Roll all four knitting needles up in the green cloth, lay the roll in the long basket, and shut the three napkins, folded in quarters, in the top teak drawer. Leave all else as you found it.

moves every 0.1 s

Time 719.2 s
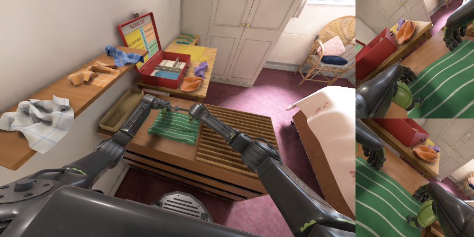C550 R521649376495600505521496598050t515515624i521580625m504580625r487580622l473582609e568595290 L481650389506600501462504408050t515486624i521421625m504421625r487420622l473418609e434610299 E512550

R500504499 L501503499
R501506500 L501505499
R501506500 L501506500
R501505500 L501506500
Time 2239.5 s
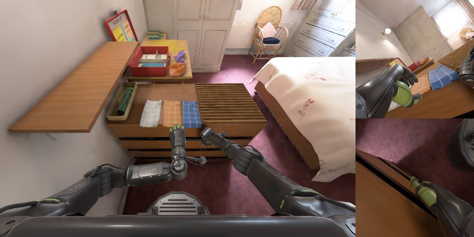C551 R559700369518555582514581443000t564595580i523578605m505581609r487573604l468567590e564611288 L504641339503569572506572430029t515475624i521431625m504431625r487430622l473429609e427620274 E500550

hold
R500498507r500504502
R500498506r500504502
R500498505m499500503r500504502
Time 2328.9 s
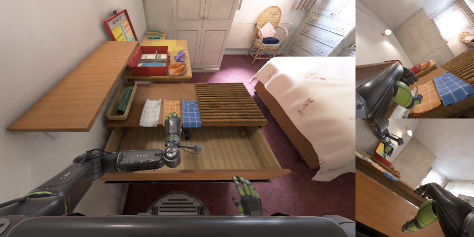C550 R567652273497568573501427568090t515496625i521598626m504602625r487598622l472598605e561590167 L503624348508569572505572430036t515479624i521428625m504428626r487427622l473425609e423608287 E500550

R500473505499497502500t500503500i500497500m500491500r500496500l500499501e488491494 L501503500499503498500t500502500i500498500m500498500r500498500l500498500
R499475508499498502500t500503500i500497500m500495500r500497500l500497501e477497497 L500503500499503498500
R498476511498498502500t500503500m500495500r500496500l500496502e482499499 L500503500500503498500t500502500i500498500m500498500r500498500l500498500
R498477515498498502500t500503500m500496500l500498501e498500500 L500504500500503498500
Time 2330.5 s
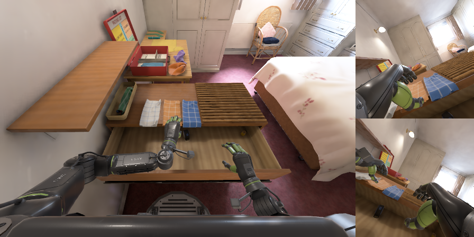C550 R557632307475570567500431572064t515508625i521588626m504586625r488586622l473588609e587604186 L506632347528568568501571429052t515487624i521419625m504420626r487419622l473417609e417608284 E500550

R488502527500498503500t500500499i500501500 L506510501501503498500t500502500i500498500m500498500r500498500l500498500
R487504528500497503500 L506511502501503498500
R487507528500497502500 L507511501501503498500t500502500i500498500m500498500r500498500l500499500e504501501
R486509529501497502500t500502501i500499500m500499500 L507512501501503498500
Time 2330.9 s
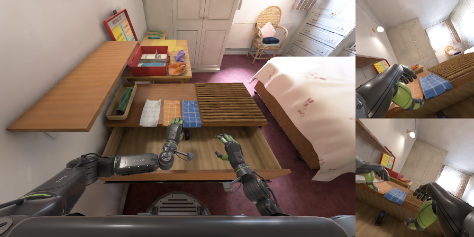C550 R552634318470569566501431572064t515508624i521588626m504585625r488586622l473588609e592612200 L508637347532566568500571430055t515488624i521418625m504418626r487417622l473415609e419609284 E500550

R486510529501497503500t500500501i500498500m500500499 L507513501501503498500t500502500i500498500m500498500r500498500l500499500
R487510528501497503500m500500499 L507513501501503498500
R488510527501498502500t500501500i500502500m500501500 L506513502t500502500i500498500m500498500r500498500l500498500
R489511525502499501500m500500501 L505512502501501499500
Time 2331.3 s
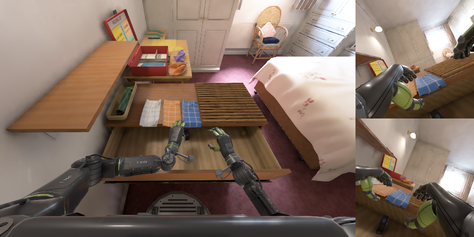C550 R545639332464566566501429571063t515508625i521587626m504585625r487586622l473588609e590619214 L512643347537564567499573431060t515490624i521415625m504415626r487415622l473413609e422611283 E500550

R489511524502499501500 L505510501501501499500
R491511523m500499500 L504509502501501499500
R492512523502500500500 L503510505501500500500
R493513523503500500500 L503510507502500500500
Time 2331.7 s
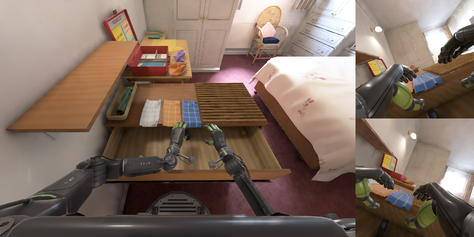C550 R541645343463564568501428569063t515509625i521589626m504585625r487586622l473588609e583624223 L514648349538563568499574432062t515491624i521415625m504415626r487414622l473412609e425612282 E500550

R493514523503500500500 L503509509502500500500
R494514521503500500500 L503509510502500500500e510500505
R495512518 L503507509502500500500e509499506
R496510515502501499500 L501506508502500500500
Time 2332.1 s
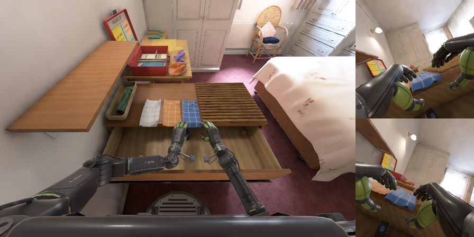C550 R539651352463561570501425566063t515509625i521589626m504585625r487586622l473588609e575628232 L516652353538560570499576435062t515491624i521415625m504415626r487414622l473412609e429613284 E500550

R497507511 L501504506
R498504505501500500500
L500499500
hold
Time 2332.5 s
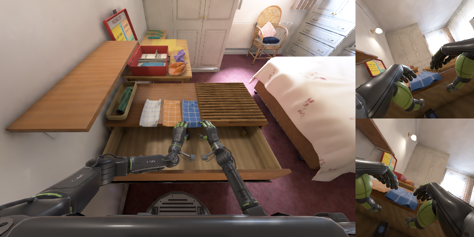C551 R535655354462560571500424565063t515509625i521589626m504585625r487586622l473588609e569631233 L513655353538560571500576436062t515491624i521415625m504415626r487414622l473412609e428615282 E500550

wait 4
R499498499
hold
hold
hold
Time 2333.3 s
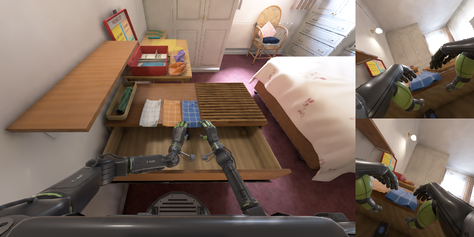C550 R538653355463560571501424565063t515509625i521589626m504585625r487586622l473588609e572629234 L516653354538560570499576436062t515491624i521415625m504415626r487414622l473412609e431613284 E500550

R500499504t500498500i500497500m500501500 L499499505t500501500l500499500
R500499509m500502500r500501500l500501500 L499499510t500502500i500499500m500499500r500499500
R500499513 L500499513
R500499514t500498500i500500499m500502500r500502500l500501500 L500499514i500498500m500498500r500498500l500499500
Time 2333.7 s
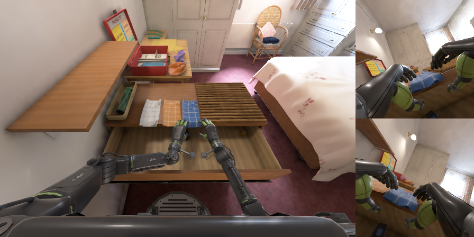C550 R538653358463560571501424565063t515508625i521586626m504586625r487587622l472589609e572629238 L516653358539560570499576436064t515493624i521414625m504414626r487413622l473411609e432612285 E500550

R499499515r500501500 L500499514
R499499514i500501500 L499499514t500501500
R500499513 L500499513
R500498512 L500498513
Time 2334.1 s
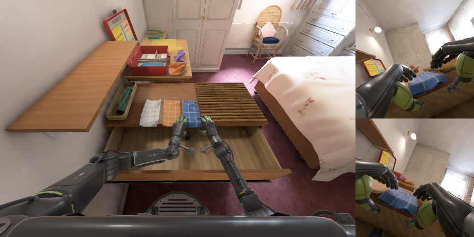C551 R535655364462560571500424565066t515507625i521587626m504587625r487588622l472590609e569630243 L513655363538560571500576436066t515493624i521413625m504413626r487412622l473410609e432613285 E500550

R500498512 L500498512
R500499511 L499498511
R500498509 L499498508
R499498505t500502500i500497500m500497500r500498500l500498500 L499498505r501503500l500503500
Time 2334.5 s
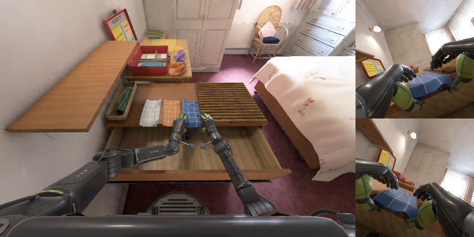C551 R535655368462560571500424565066t515507625i521587626m504587625r487588622l472590609e568630248 L513655368538560571500576436066t515494624i521413625m504413626r487412622l473410609e434612287 E500550

R500497502t500501500i500500499m500499500 L500497502t500498500i500501500m500501500
R500497499t500503500i500497500m500496500r500496500l500497500 L500497500t500496500i500505500m500505500r500504500l500503500
R500496498t500503500i500497500m500496500r500496500l500497500 L500496498t500495500r500503500l499502500
R499496497i500494500m500495500r500495500l500495500 L499496497t500498500i500501500m500501500r500504500l500504500
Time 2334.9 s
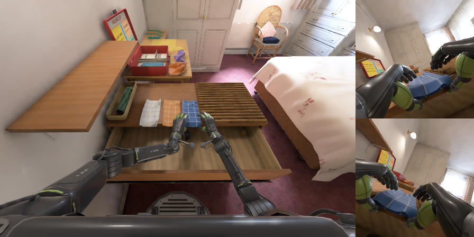C551 R535654369462560571500424565060t515509625i521584625m504583625r488584622l472585609e569630249 L513654369538560571500576436059t515490624i521417625m504416626r488416622l473414609e434612287 E500550

R499495497499500500500t500503500m500496500 L499496497499500500500t500498500i500501500m501500500r500505500l500505500
R499495498t500503500i500495500m500495500r500495500l500496500 L499495498t500496500i500505500m500505500r500505500l500505500
R500495498t500503500 L500495498e497496503
R500496497499500500500t500504500i500495500m500495500r500495500l500496500 L500496497t500496500i500505500m500505500r500504500l500504500
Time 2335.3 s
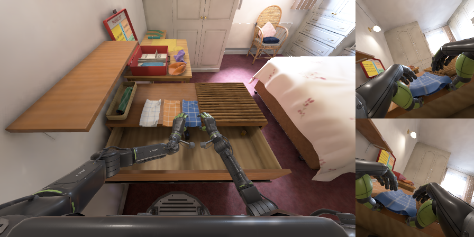C551 R535653368462561570500425566050t515512625i521578625m504578625r488578622l472580609e570629248 L513653368538560570500576435051t515487624i521421625m504420626r488422622l473420609e432611287 E500550

R500496497t500504500 L499496497499500500500t500496500i500505500m500505500
R500497497t500504500i500495500m500495500r500495500l500496500 L499497497t500496500i500505500m500506500r500505500l500504500
R499497497t500505500l500496500 L500497497t500496500i500505500m500505500
R499497497499500500500t499505500i500495500m500495500r500495500l500496500 L500497497t500496500i500505500m500506500r500505500l500505500
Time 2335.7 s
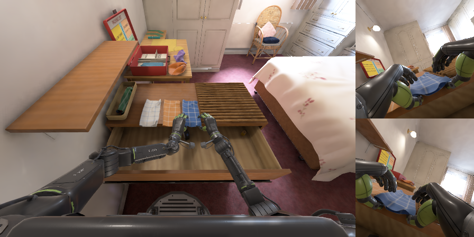C551 R535652367462561569500425566040t516517625i521572625m504572625r488573622l472575609e572629247 L513652367538561569500575434040t515482625i521427625m504427626r488427622l473425609e431611287 E500550

R499497497t499506500m500497500l500496500 L500497497499500500500t500495500i500504500
R500498497t500506500i500495500m500496500r500495500l500495500 L500497497t500495500i500505500m500505500r500505500l500505500
R500498497t500506500m500497500r500497500 Lt500495500
R500498498t500503499i500499500m500499500r500494500l500494500 L499498498t500495500
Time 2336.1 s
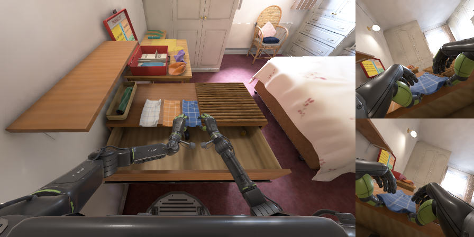C551 R535651366462562569500426567028t515525625i521567625m504567625r488567622l472570609e573629246 L513651366538562569499575433028t515476625i521433625m504433626r488433622l473430609e431611287 E500550

Rt500503499i500499500m500498500r500494500l500494500 Lt500498500i500502500m500502500r500506500l500507500
Rm500499500r500501500l500501500 Li500501500r500501500l500502500
Rt500501500 Lt500499500m500500499r500499500l500498500
Lm500499500r500497500
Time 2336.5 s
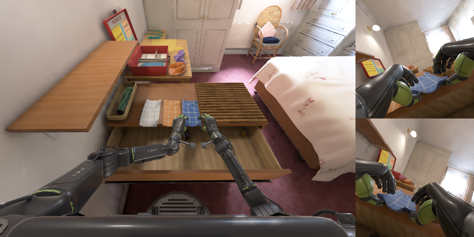C551 R535651366462562569500426567024t515527624i521566625m504566625r488566622l472568609e573629246 L513651366538562569500575433025t515474625i521434625m504435625r488435622l473433609e430611287 E500550

Rr500498500l500498500 Lm500501500r500502500l500501500
Rt500504500i500498500m500498500r500494500l500494500 Lt500495499i500503500m500502500r500506500l500507500
Rt500502500r500499500l500499500 L500499499t500498500i500501500m500501500r500502500l500503500
Rt500503500r500496500l501496500 Lt500495499i500503499m500501499r500504500l500504500
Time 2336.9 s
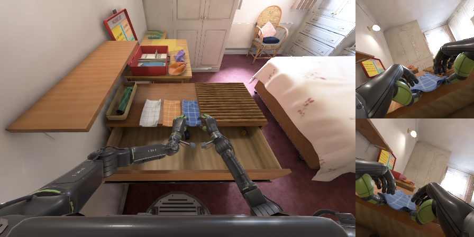C551 R535651366462562569500426567020t515530624i521564625m504564625r488563622l472565609e573629246 L513651366538562569499575433020t515471624i521436625m504435625r488438622l473436609e430611287 E500550

Ri500498500m500498500r500500499l501500500 Lt500501500i500501500m500501500r500501500l499500500
R500499498t500503500m500499500r500496500l500496500 L499499499t500497499i500503500m500501500r500503500l500503500
Rt500499500i501500500r500501500l500500499 L499500498t500499500i500501500m500502500r500498500l500498500
Rt500504499i500498499m500499499r500496500l500496500 Lt500497500m500501500r500502500l500502500
R499499499t499500500i500499500m500499500r500499500l500499500 L500499499t500496499i500501499l500502500
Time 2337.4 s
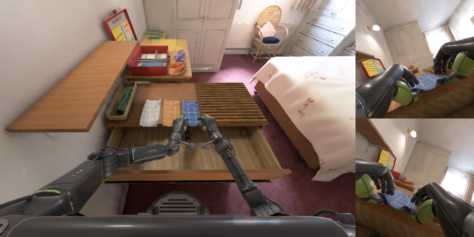C551 R535651366462562569500426567016t515532624i521563625m504563625r487561622l472562609e573629246 L513652365538562569499575433015t515468624i521438625m504437625r488439622l473437609e430611287 E500550

Rt500504499i500498500m500499500r500497500l500498500 Lt500496499i500502500m500501500r500503500l500503500
Rt500502501i500497501m500496501r500499500l501500500 L500499499
R500500498t500501500i500500499m499500500r500498500l500499500 L499500498
Rt500503499i500498499m500499499r500498500l500497500 Lt500498500i500501500r500501500l500501500
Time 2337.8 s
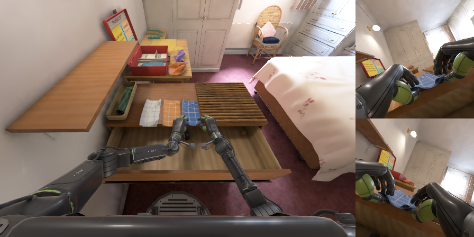C551 R535651366462562569500426567011t515535624i521560626m504560626r488558622l473561609e573629246 L513652365538562569499575433010t516465623i521440625m504438625r488442622l473440609e430611287 E500550

R499500498t500501500i500499500m500499500l500496500 L500500498m500501500
R499500498t500504499i500497500m500497500 L500500498i500501500r500501500l500501500
R500501497i500497500 L500500497t500499500i500501500m500501500r500501500l500502500
Lt500499500i500502500m500501500r500502500
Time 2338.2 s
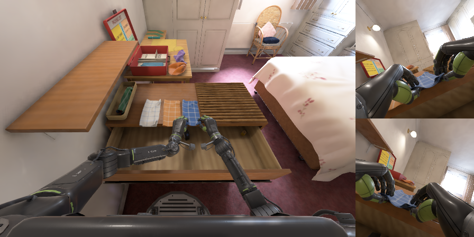C551 R535652365462562569500426567005t515538623i521557625m504558625r487559623l473557609e573629245 L513652364538562569500575433007t516463623i521441625m504439625r488443622l473441609e430611287 E500550

Lt500499500m500501500
Rt500501500l500499500 Lt500499500m500501500l500501500
Ri500499500 Lt500498500m500501500r500501500
Rt500501500 Li500501500m500501500l500501500
Rt500503500i500498500m500499500 Lt500497499i500502499m500502499r500501500
Rl500499500 Lt500490497i499506498m500504499r500501500l500501500
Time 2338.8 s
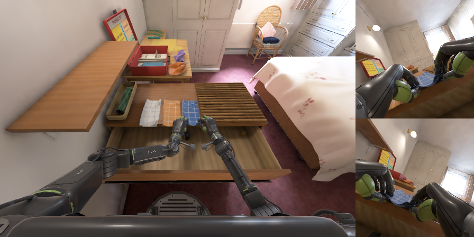C550 R538650366463562569501426567002t515540623i521556625m504558625r487559623l473556609e575627246 L517650366538562569499575433002t516460623i521444625m504441625r488445622l473443609e433609289 E500550

R499500499499500500500i500498499m500498499 Lt501484494i499509497m500505498r500501500l500501500
Rt500503499i500497499m500497499l500498500
Lt502486494i500510496m500505498r500502500l500502500
Lt502485494
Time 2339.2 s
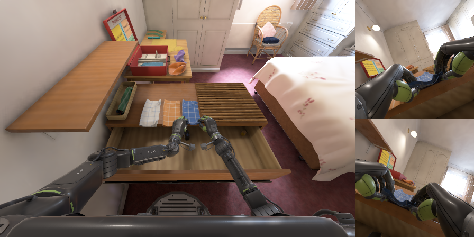C550 R538650366463562569501426567000t516540623i521555625m504556625r487559623l472553609e576627246 L517650366538562569499575433000t516458622i521443625m504443624r488447622l473445609e433609289 E500550

hold
hold
Li499511496
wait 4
R500497499500500500500 L499496499
R500494499 L499493499
R500491499t500504499r500498499 L499490499
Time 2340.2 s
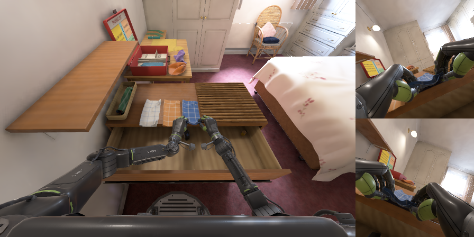C551 R535651365463562569500426567000t516540623i521555625m504556625r487556622l472553609e574629245 L513651364538562569499575433000t516457623i522443625m504443624r488448622l473446609e430611287 E500550

R499488499t500505499r500498499 L499489499
R499487498501500500500t500506498i499496499 L500488499501500500500
R500487498m501498500 L500487498
R500487498501500500500t500506498l500499500 L499486498
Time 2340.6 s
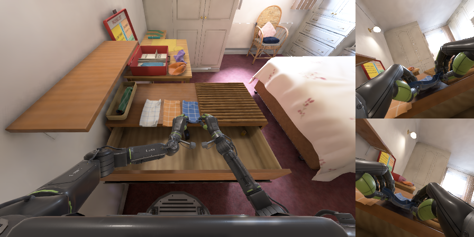C551 R535646364463562569500425567000t515541623i520555625m504556625r487555621l472553609e577628245 L513646364538561569499575434000t516457623i522443625m504443624r488448622l473446609e428610287 E500550

R499486499i500495498m500497499 L499486499501500499500
R499485498501500500500 L499486499
R500485498502500500500 L500485498502500500500e496495504
R500484498 L500484497
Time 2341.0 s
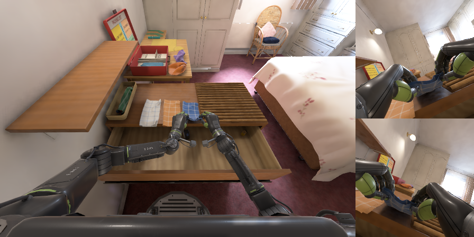C551 R535640364463560570500424565000t515540623i521555625m504556625r487555621l472552609e579627244 L513640363538560571500576435000t516457623i522443625m504443624r488448622l473446609e426609288 E500550

R500483497503500500500 L500483497502500500500
R499482497503500500500 L500482497503500500500
R499482496503500500500 L499482496503500500500
R500482496503500500500 L499483496503500500500
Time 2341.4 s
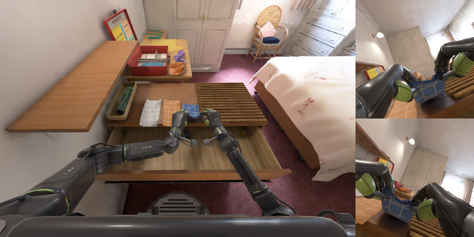C551 R535632363463557573500422562000t515540623i521555625m504556625r487555621l472552609e581627244 L513632362538557573500579438000t516457623i522443625m504443624r488448622l473446609e424607289 E500550

R500483496503500500500 L500483496503500500500
R500483496503500500500 L500483496503500500500e497495503
R500484495 L500483496503500500500e496494503
R500485495502500500500 L499484495e497496502
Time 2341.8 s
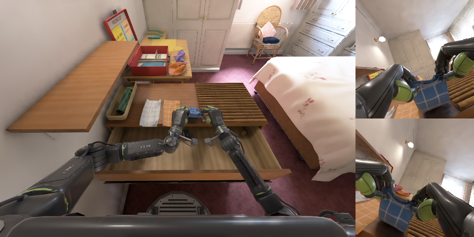C551 R535626362463555574500420560000t515540623i521555625m504556625r487555621l472552609e583626243 L513626361538555575500581441000t516457622i522443625m504443624r488448622l473446609e422606289 E500550

R499484495e508497500 L500485494502500500500e496498501
R499484494502500500500e509497500 L500485494e497498501
R500484494502500500500 L500484494502500499500e497498501
R500485493502500500500 L501484493502500499500e498498501
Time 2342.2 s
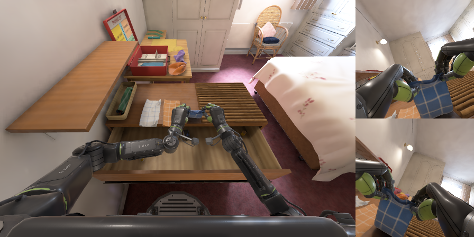C551 R535619359463553576500418557000t515541623i521555625m504556625r487555621l472552609e586625243 L513619359538552576500582443000t516457622i522443625m504443624r488448622l473446609e421605290 E500550

R501485492502500500500 L501485492502500500500e498498501
R501486491502500500500 L501486491502500500500
R501487491 L501488491
R501489490501500500500 L501490490501500500500
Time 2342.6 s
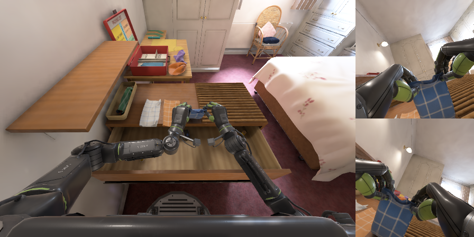C551 R536613356463551577501417555000t515541623i521555625m504556625r487555621l472552609e589624241 L514614355538551577500584445000t516457622i522443625m504443624r488448622l473446609e420604290 E500550

R501491490 L501491490
R502492489 L502492489
R503493488 L503493488
R504494486 L504493486
